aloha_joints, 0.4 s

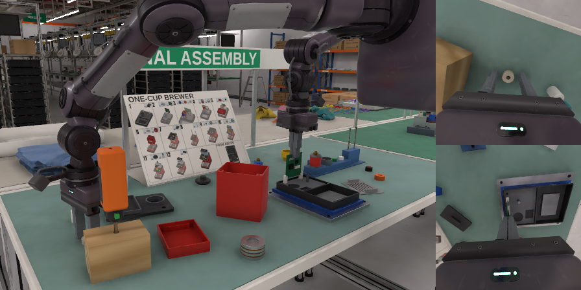R joints 98 13 -111 109 -69 1 95, 371 -4 118, 0 0 -100, -100 1 0, 1. L joints 86 70 -123 65 -55 13 10, 429 575 14, 0 0 -100, 99 17 0, 47. Torso joints 790. Base. Camera -271 778 374, 77 -60 -23, -61 -79 1
[1.504, 1.214, -2.151, 1.136, -0.961, 0.234, 0.176, 0.43, 1.711, 0.226, -1.943, 1.900, -1.201, 0.018, 1.657, 0.00, 0.790, 0.000, 0.000, 0.000]

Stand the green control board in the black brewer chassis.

[1.503, 1.212, -2.151, 1.134, -0.960, 0.236, 0.176, 0.43, 1.681, 0.214, -1.964, 1.875, -1.181, -0.009, 1.644, 0.00, 0.790, 0.000, 0.000, 0.000]
